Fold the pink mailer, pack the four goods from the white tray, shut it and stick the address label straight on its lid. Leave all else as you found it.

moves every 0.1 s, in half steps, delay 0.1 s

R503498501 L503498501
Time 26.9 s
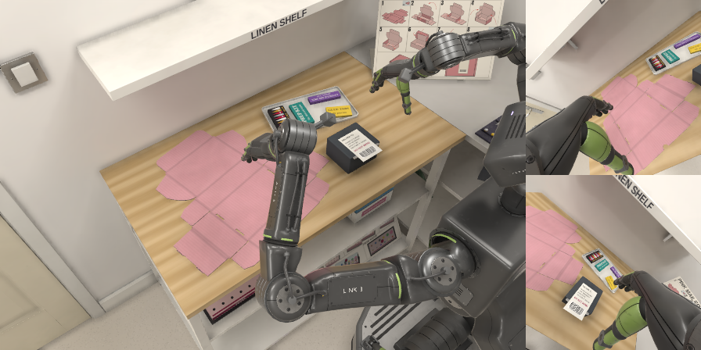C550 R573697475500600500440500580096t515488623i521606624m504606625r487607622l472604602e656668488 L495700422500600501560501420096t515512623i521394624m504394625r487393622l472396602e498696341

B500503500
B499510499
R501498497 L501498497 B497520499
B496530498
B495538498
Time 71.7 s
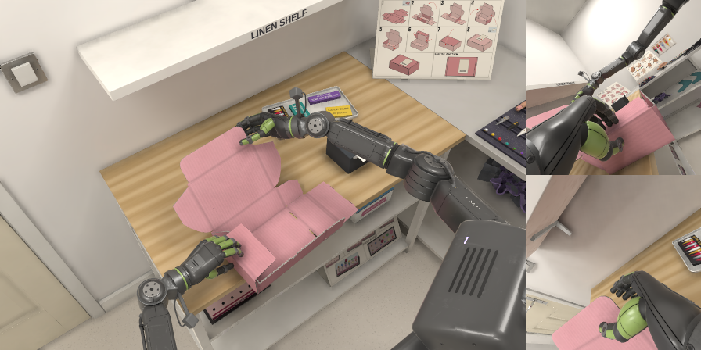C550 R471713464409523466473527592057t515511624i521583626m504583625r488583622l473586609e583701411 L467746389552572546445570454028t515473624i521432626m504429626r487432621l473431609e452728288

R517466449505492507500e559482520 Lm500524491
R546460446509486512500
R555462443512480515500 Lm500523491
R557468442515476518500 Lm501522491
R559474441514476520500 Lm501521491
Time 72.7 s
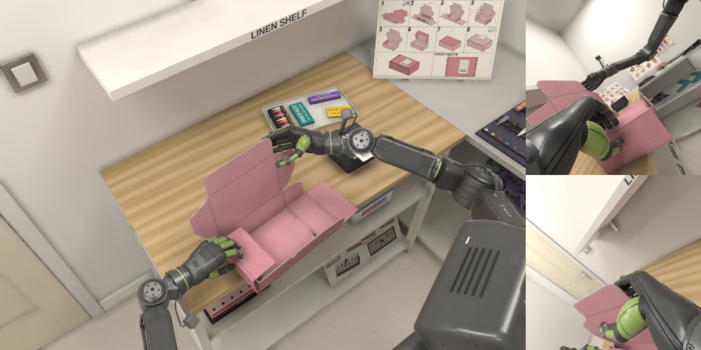C550 R495701433420511441440498580057t515511624i522583626m504583625r488583622l473586609e614714412 L467747389552572546445569454024t515473624i521435625m503434624r487432621l473431609e452728288

R519498478i499500500 Li500498500m502517493
R503500492501496502500 Li500498501m501516494
Lm500515495
R499498498
L502522495491500505500m500514495
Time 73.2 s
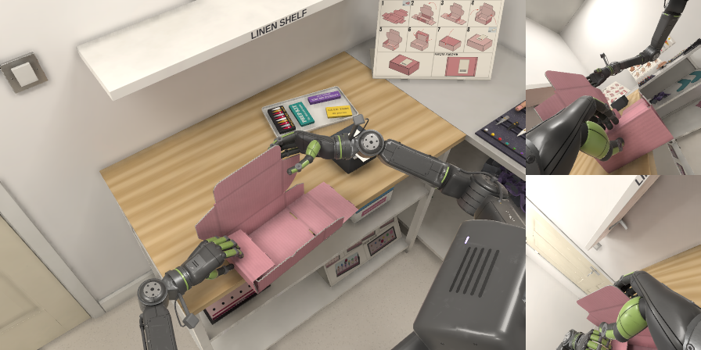C550 R499701429424510436435493576058t515511624i521583626m504583625r488583622l473586609e618719410 L467747389552572545445569453024t515473624i521433625m504436624r487432621l473431609e452728288

L504520500488500509500t500501500i500499500m501513496l500499500
L508522503485500512500t500503500i500497500m501510496r500498500l500497500
L510528503482500515500t500501500i500499500m501509497r500499500l500499500
L509534501479500519500t500503500i500498500m500504499r500498500l500498500
L507538502476500522500m500503501
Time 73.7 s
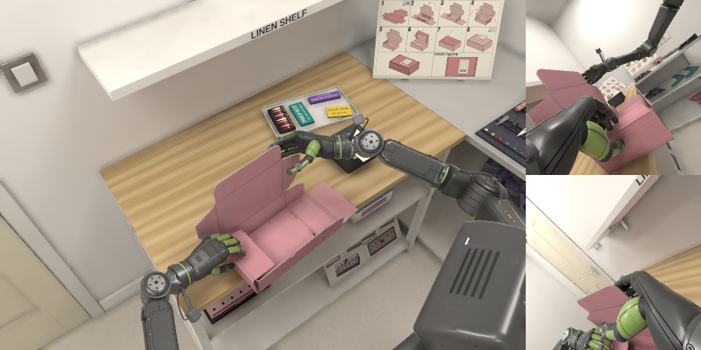C550 R499701429424510436435493576058t515511624i521583626m504583625r488583622l473586609e618719410 L468747390546579541440562449025t515476624i521431625m505439621r487430621l473429609e451726289

L510544503473500525500m500502501
L510548503469500531500t500499500m500500504r500501500e491470516
R515502528 L505536502470498533500i500501500m499500502r500501500e488462519
R541500568500502496500t500501500m500499500r500499500l500499500 L501528497470498535500m499499502l500501500e490462523
R563502575507498485500t500512500i500488500m500488500r500488500l500488500 L503526497472498532500t500496499i499502499r500506500l500506500e495468527
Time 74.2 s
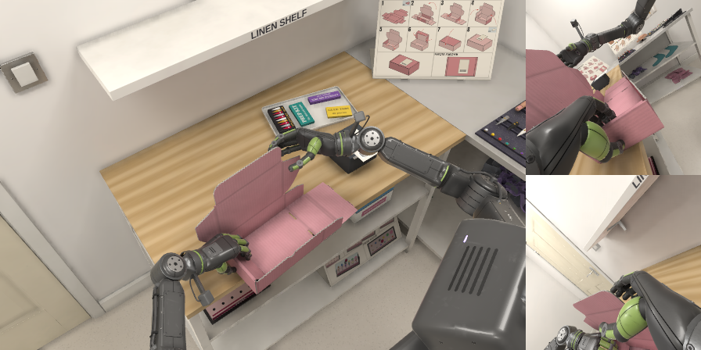C550 R501701434424511436435494576057t515511624i521583626m504583625r488583622l473585609e618719409 L470755391526594521428533439030t515476624i521431625m504432625r487430621l473428609e449719294

R575500551516492470500 L506522500476500528500t500492498i499504499m500501499e499472530
R574504508529480459500t500511500i500488500m500488500r500488500l500489500 L504522500480500525500t500491498i500504499m500502499
R568508470542466448500t500508500i500494500m500495500l500496500e522428517 L504522500483500522500t501490498i500504499m500502499r501501500
R548514441548452447500t500502500i500495500m500495500r500495500l500495500e498432518 L502516499489500515500t502483496i500507498m500503499r501502499
R525524424546444452500t500503500 L499514496493500509500t503474492i499512497m500506498r501504499
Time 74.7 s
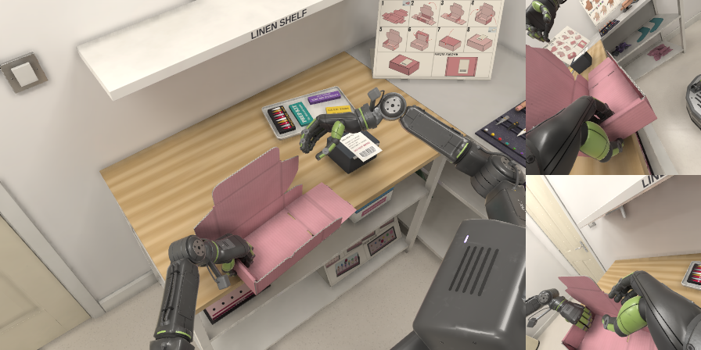C550 R520705438446551433422500562030t515525625i521569626m504569625r488569622l472572609e624707413 L470760391503600502424503435025t515474623i521434624m504433625r488434622l473434609e448712301

R497534424545438461500t500503499i500496499m500499500 L495514493t503473491r500504499
R472536438549438473500t501510497i500494498m500498499 L493514492i500513497m501507498l500502500
R455536449552436485500t500503500i500498500m500499500 L492514490498500501500
R449536455552434491500t500506499i500497500m500498500 L492514490495500504500i500514496
R446540459551432498500t501508498i500496499m500497499 L492514490m500507498
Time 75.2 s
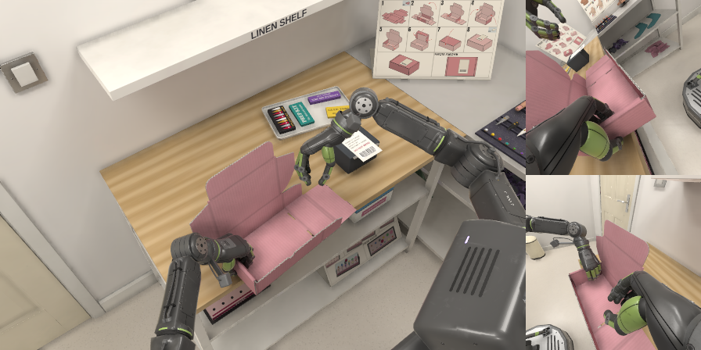C550 R518716423499587451401505512019t515531623i521563625m504566625r488567622l472569609e610698416 L469761390500600500424500435021t516470623i521434625m504433624r488434621l473435609e448711302

R446544460548432503500t500496501i500503500m500501500e428492495
R447558467548428508500
R443574475547424516500t499492502 Lt502479492r500504499
R453596488534436517500 L497512493
R472610506519458510500
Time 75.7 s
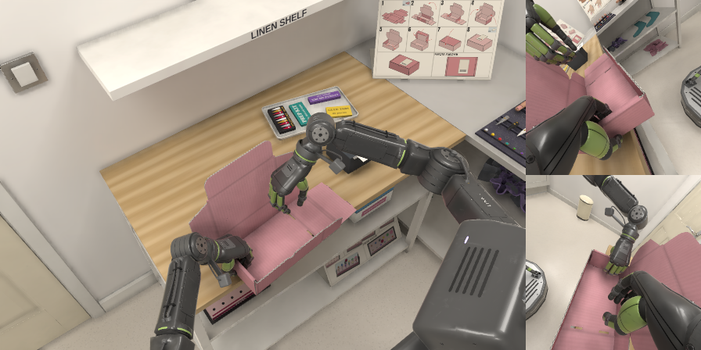C550 R504733416508600498413506451024t515528624i521566625m504566625r488567622l472569609e591699414 L468761390499600499424499435016t516467623i521436624m504436624r488436621l473435609e448711303

R490614514506478504500
R498606511501490502500 Lt502479492i499514496m500507498l500502500
R500586504500496500500
R500562500e496520491
R501536497 L498510494
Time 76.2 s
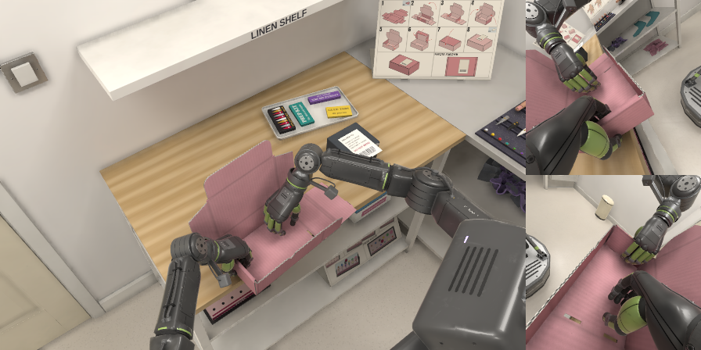C550 R501760419506600504422507438024t515527624i521566625m504566625r488567622l472569609e585712409 L468761390499600499424498435012t515466622i521439623m504438623r488438620l473437609e448711302

R504518500502500499500 Lt503479492m500505499r500503500l500501500
hold
Ri501504502m499502501
Ri501505502m499503502 Li500512496m501505499r501503499l500502500
Ri501506503
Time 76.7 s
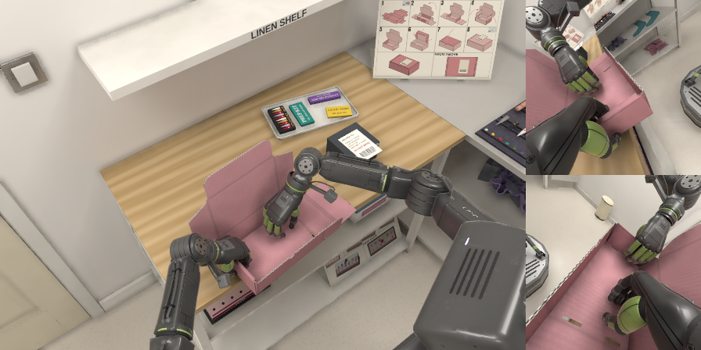C550 R500761419504600503422506438022t515527624i521563624m504565624r488567622l472569609e585712409 L468761389499600499424498435008t515463622i521441623m504440623r487440621l473438609e448711302

hold
Ri500508503m500504502 Lt502480493i499510497r500502499l500501500
Li499510497m500504499r500500501l500501500
Ri500509502m500504502
Ri500510502
Rm500504502 Lt503481492r500503499
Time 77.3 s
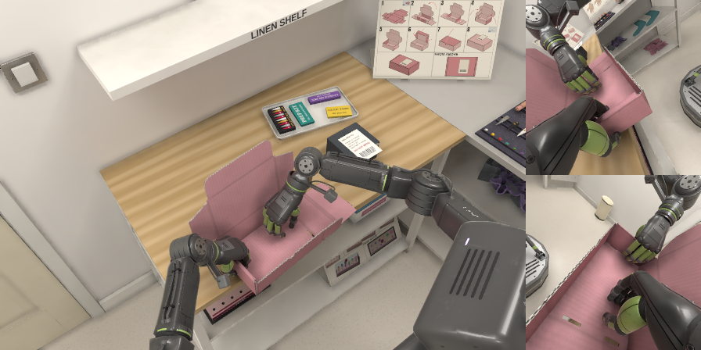C550 R500761419504600503422505438022t515527624i521563625m504566625r488567622l472569609e585712409 L467761389498600498424498435004t515461622i521443624m505442624r488441621l473441609e448711302

Ri500511502
Ri500511502
Ri500512502
hold
Ri500512501
Ri500513501
Ri500513502 L504508500506500504500t502485494i500508497m500503499
L504504499522500519500t502489496i500506498m500502499
L503500497538500533500t501492498m500501500
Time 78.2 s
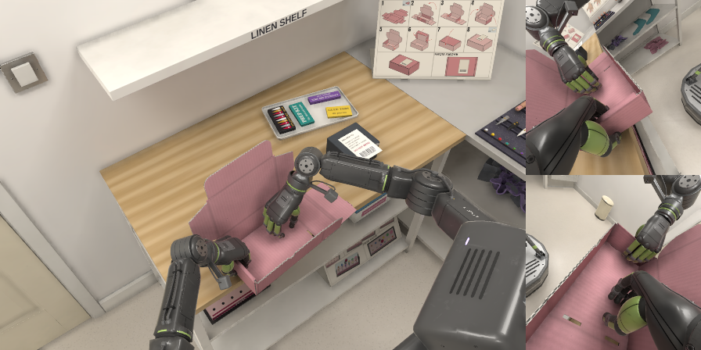C550 R500761419504600504422505438024t515527624i521567625m504566625r488567622l472569609e585712409 L467761389495600502424498435004t516462622i521443624m505442624r488442621l473441609e448711302

L503498497547502538500t501494498i499504499
Rm500503501 L503494497547502540500t500495498i499503499m499500500r500501499
L503492497547500540500t500493498i499504499m500502500l500502500
Ri500510502 L503488497549502539500t499494499
R506520500 L505486496550502541500m500502500
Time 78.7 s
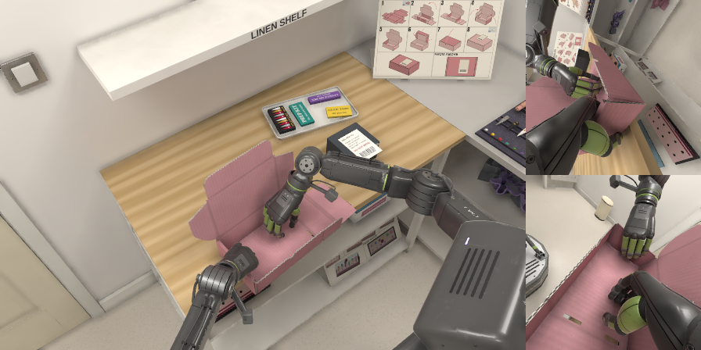C550 R500761419504600503422505438025t515527624i521567625m504567625r488567622l472569609e585712409 L467760389462584540425497434006t517463623i521442624m504441624r488442620l473442609e444712286

Rm500502501 L505488496544502537500l500501500
Ri500509502 L505500496525502520500i500505499m500502499r500499500l500502500
L501512497t499492498m500502499r500498501
L501522497501500504500m500502499
Rm500501501 L500526496t498491498r500498501
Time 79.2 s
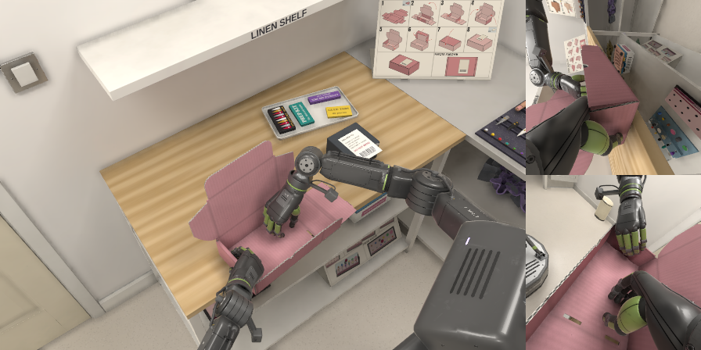C550 R500761419504600503422505438025t515527624i521567625m504567625r488567622l472569609e585712409 L468758389449563558424499435006t517464624i521444624m504443624r488441620l473444610e446720277

L499530496t499491497
Ri501509502 L497532499t501490496
Ri501509502 L497530499
hold
hold
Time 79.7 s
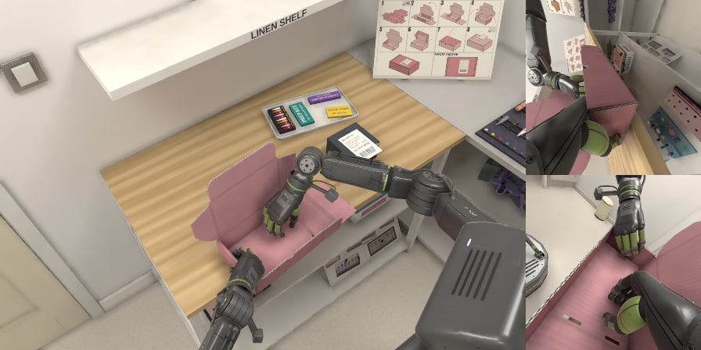C550 R500760419503600504422505438025t515527624i521567626m504567625r488567622l472569609e585712409 L468759389449564558425499434006t514464624i521444624m504443624r488439621l473444610e446720277

hold
Ri501509502
R504518500m500501501 L497526497
R504500500 L499516496499500503500
R504480500 L497508497498502501500
R503478501501506497500i500506501 L493506505498506501500l500501499
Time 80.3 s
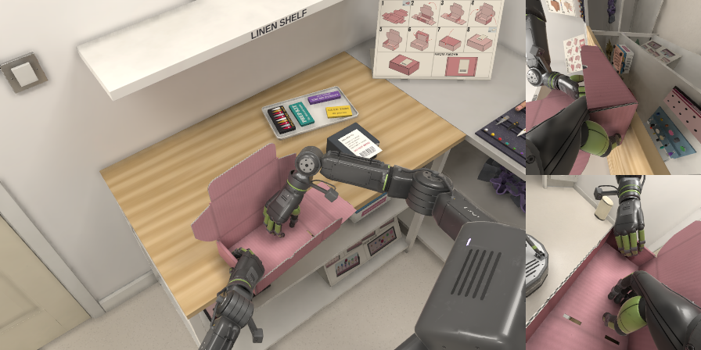C550 R501760419505600504422506438026t515527624i521569627m504568626r488567622l472569609e585712409 L468759389449565557425498434006t513464623i521444624m504443624r488439621l473444610e446720278

R501484502500512500500i500496499m500499499 L487506511501510502500m500502500
R501494502500512500500i499492498 L485506516501514502500
R501496504500512500500m500499499 L483506517501514502500t502491498
R501498504 L487506511
R503500501500504500500 L493506503
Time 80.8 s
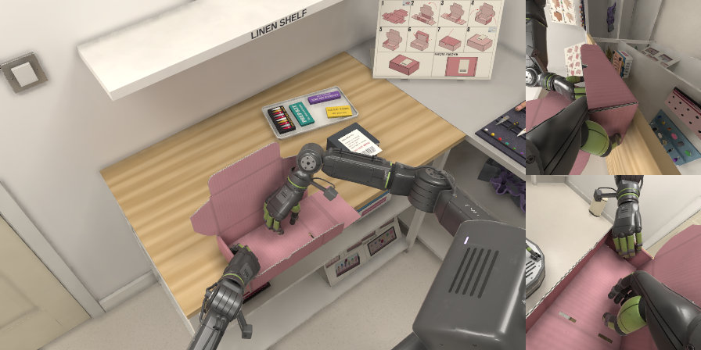C550 R501757420506600503417507445025t515527624i521568626m504567625r488567622l472569609e587711410 L466759392455565561419498441006t514464623i521444624m504443625r488439621l473444609e444714280

R501498497i500499500
hold
Lt502493498i500503499l500501500
L499508498503502503500t500498500i500501500m500501500l500501500
L500508496506506504500t500501500i500499500m500499500r500499500l500499500
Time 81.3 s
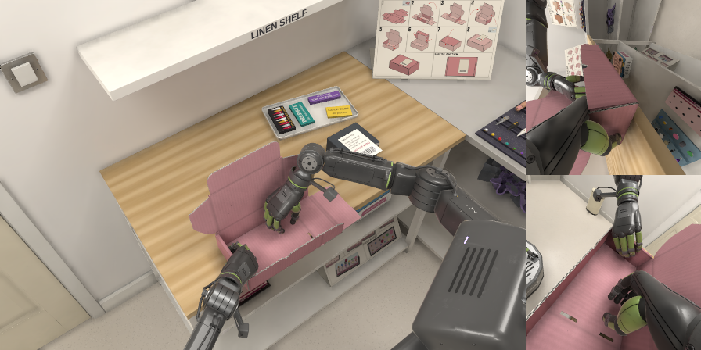C550 R501757420506600503416507446024t515527624i521566626m504567625r488567622l472569609e587711410 L465759393455565561418498442006t514464624i521443625m504443625r488439621l473444609e444714280

L499504496503504501500t500503500i500497500m500497500r500496500l500498500
R502492499t500494500i500506500m500506500r500506500l500506500 L497496499493502498500t500505500i500494500m500494500r500494500l498494500
R506464504t500484500i500516500m500514500r500514500l501514500 L494478502478500487500t501509500i500491500m500491500r500494500l500489500
R511432507m500514500r500514500 L494460502464498477500t501507500l500490500e489446538
R520420507499506498500t500489500m500511500r500511500 L498448501454498470500l501492500e497458548
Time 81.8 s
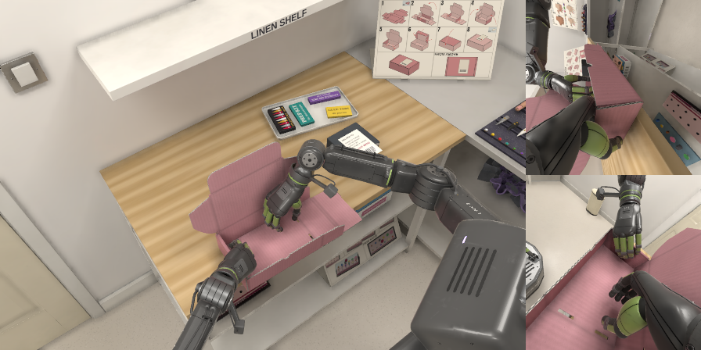C550 R501753421506600503416507446043t515518624i521576626m504576625r488576622l473578610e588710411 L464756393460573556417498444021t514471624i521436625m504435625r488433621l472435609e443709282

R547436512492532495500m500505500l499505500 L503436503444498466500t501501500
R575454518484558491500i500501500l499503500 L511428511436496462500t501499500i500500501m500501500r500501501l500499500
R595472524474576488500 L533444530433492464500
R597480525468584489500e609492506 L552474547437490468500l500501500
R587490533463582493500e600494498 L551528545459494481500
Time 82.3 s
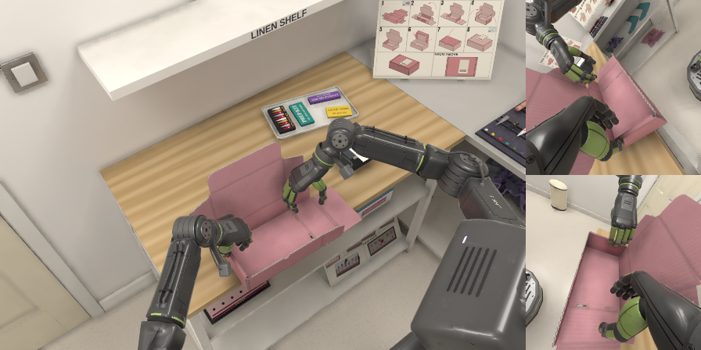C550 R518739425510598485401509487057t515511624i521582626m504583625r488583622l472585609e604704415 L469743395488599506419494442024t515473624i521433626m504434625r488433622l473430609e445698303

R576496542459578499500 L535572531485498493500
R562498551456574502500 L516588513
R549500556455574504500 L503578503e514534510
R530502557457572510500 L499562496
R514506559460570513500 L500544496
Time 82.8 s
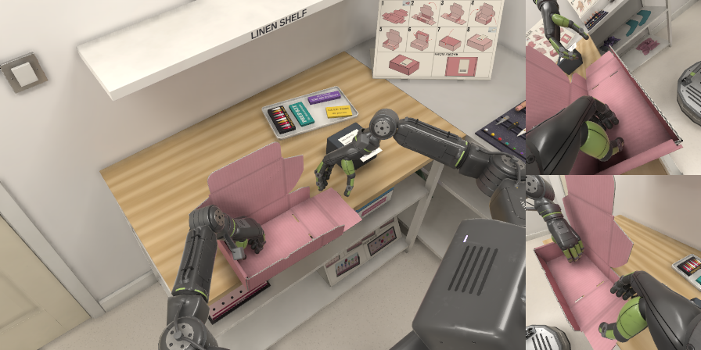C550 R534739437485584448416517551057t515511624i521582626m504583625r488583622l472585609e627705413 L476760401494600494419491442024t515472624i521434625m504434625r488433622l473431609e455704318

R483524575463570516500 L498536494
R460540586468564517500 Lm500497501
R466532556483540511500 Li500493502m500496502
R484512519495514504500 Li500491503m500494503
Li500490503m500493503
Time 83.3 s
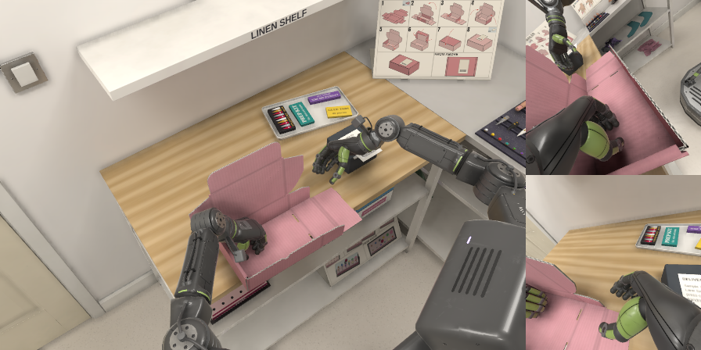C550 R529744453448564444446526580057t515511624i521582626m504583625r488583622l472585609e625711411 L477761402495600496419494442019t515472624i521440623m504438623r488433622l473431609e455706319

Li500489504m500493504
Li500488504m500492504
R498500501 Li500487504m500492504
R488512496500502500500 L493530492i500486504m500491504
R469534486500504500500e489508500 L493526492i500485503
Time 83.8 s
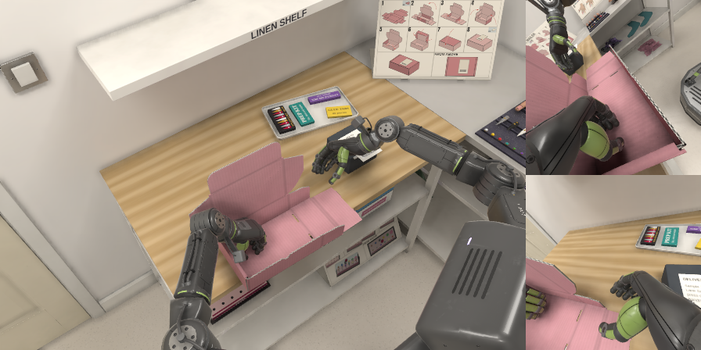C550 R528744453448564444446526580057t515511624i521582626m504583625r488583622l472585609e625711411 L476761402495600496419494441020t515472624i521438624m504436624r488433622l473431609e455706319

R454544470501502497500 L493524492i500485503m500491504
R452536458504500494500 L495526493i500485502
R470520449505498492500 Li500485502m499492503
R501506442508496488500
R519496437511494485500 Li500485502
